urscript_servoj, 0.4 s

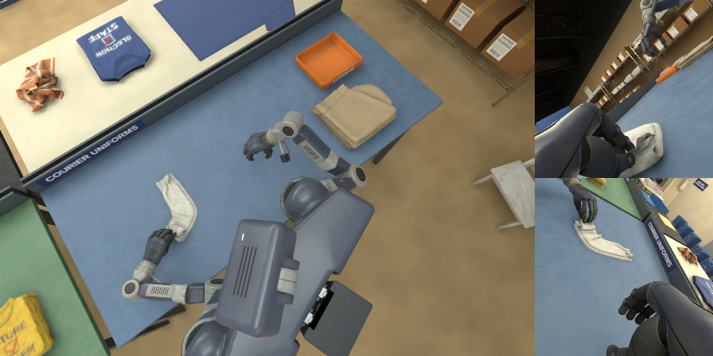R joints 106 55 -71 118 86 -90 -33, 332 -346 973, 0 0 -100, 79 61 0, 44, tips 15 17 124, 21 76 125, 4 76 125, -13 77 122, -28 79 109. L joints -23 24 58 70 58 -105 -100, 472 84 834, 17 -66 -73, -16 71 -69, 0, tips 14 -37 125, 21 -50 125, 4 -50 125, -13 -51 122, -28 -53 109. Torso joints 581. Base. Camera 44 10 2016, 19 -27 -94, -83 -55 -1
servoj([1.8535, 0.9540, -1.2430, 2.0544, 1.4958, -1.5686, -0.5779]) # right
rq_move(139) # right
set_thumb([0.015, 0.017, 0.124]) # right
set_index([0.021, 0.076, 0.125]) # right
set_middle([0.004, 0.076, 0.125]) # right
set_ring([-0.013, 0.077, 0.122]) # right
set_little([-0.028, 0.079, 0.109]) # right
servoj([-0.4058, 0.4143, 1.0069, 1.2216, 1.0157, -1.8279, -1.7452]) # left
rq_move(255) # left
set_thumb([0.014, -0.037, 0.125]) # left
set_index([0.021, -0.050, 0.125]) # left
set_middle([0.004, -0.050, 0.125]) # left
set_ring([-0.013, -0.051, 0.122]) # left
set_little([-0.028, -0.053, 0.109]) # left
set_torso([0.581])
set_base([0.000, 0.000, 0.0000])

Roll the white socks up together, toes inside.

servoj([1.8524, 0.9558, -1.2410, 2.0545, 1.4975, -1.5693, -0.5764]) # right
rq_move(138) # right
set_ring([-0.012, 0.077, 0.122]) # right
set_little([-0.028, 0.078, 0.109]) # right
servoj([-0.4905, 0.4249, 1.0033, 1.3118, 0.9350, -1.7825, -1.6649]) # left
rq_move(184) # left
set_thumb([0.015, -0.025, 0.124]) # left
set_index([0.021, -0.069, 0.125]) # left
set_middle([0.004, -0.068, 0.125]) # left
set_ring([-0.013, -0.069, 0.122]) # left
set_little([-0.028, -0.070, 0.109]) # left
set_base([0.000, 0.000, 0.0002])
